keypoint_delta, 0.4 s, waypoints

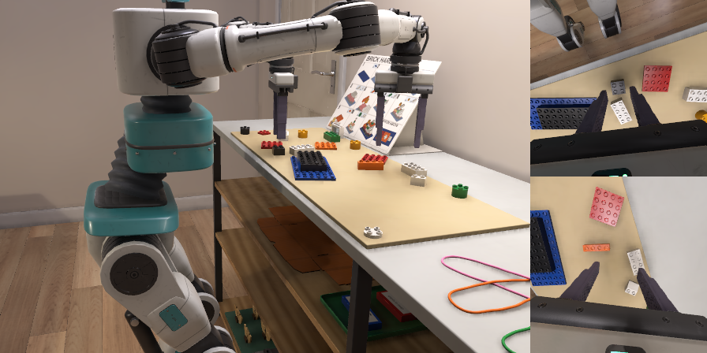R 323 253 1134, 0 100 0, 98 0 -19, 77. L 44 274 1317, 0 100 0, -14 0 99, 46. Base. Camera 1204, 0 29 96, 100 -1 0

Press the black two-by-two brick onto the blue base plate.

R500499500 L500528500505500468495500532 B500500500
